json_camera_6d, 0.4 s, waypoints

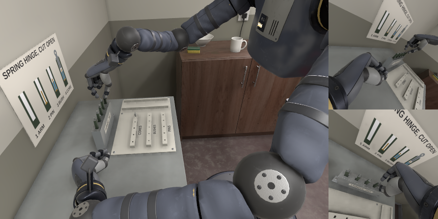R -222 -50 704, -5 81 58, -100 -9 3, 4, tips 14 33 124, 15 60 126, 6 43 74, -10 40 66, -21 39 59. L -170 126 575, 32 -24 91, 94 17 -29, 0, tips 13 -39 123, 21 -48 125, 4 -49 125, -12 -51 122, -28 -53 110. Base. Camera 499, -3 -81 -58
{"right": {"position": [-0.222, -0.050, 0.704], "rotation": [-0.079, 0.580, -0.811, -0.996, -0.088, 0.034], "gripper": 0.004, "thumb": [0.014, 0.033, 0.124], "index": [0.015, 0.060, 0.126], "middle": [0.006, 0.043, 0.074], "ring": [-0.010, 0.040, 0.066], "little": [-0.021, 0.039, 0.059]}, "left": {"position": [-0.170, 0.126, 0.575], "rotation": [0.083, -0.956, -0.283, 0.943, 0.167, -0.288], "gripper": 0.000, "thumb": [0.013, -0.039, 0.123], "index": [0.021, -0.048, 0.125], "middle": [0.004, -0.049, 0.125], "ring": [-0.012, -0.051, 0.122], "little": [-0.028, -0.053, 0.110]}, "base": [0.000, 0.000, 0.000]}

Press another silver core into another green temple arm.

{"right": {"position": [-0.222, -0.044, 0.710], "rotation": [-0.080, 0.581, -0.810, -0.996, -0.088, 0.035], "gripper": 0.004, "thumb": [0.014, 0.033, 0.124], "index": [0.016, 0.061, 0.126], "middle": [0.006, 0.043, 0.074], "ring": [-0.010, 0.040, 0.066], "little": [-0.021, 0.039, 0.060]}, "left": {"position": [-0.170, 0.126, 0.575], "rotation": [0.083, -0.956, -0.283, 0.943, 0.167, -0.288], "gripper": 0.000, "thumb": [0.014, -0.042, 0.123], "index": [0.021, -0.051, 0.125], "middle": [0.004, -0.049, 0.124], "ring": [-0.012, -0.051, 0.122], "little": [-0.027, -0.054, 0.110]}, "base": [0.000, 0.000, 0.000]}
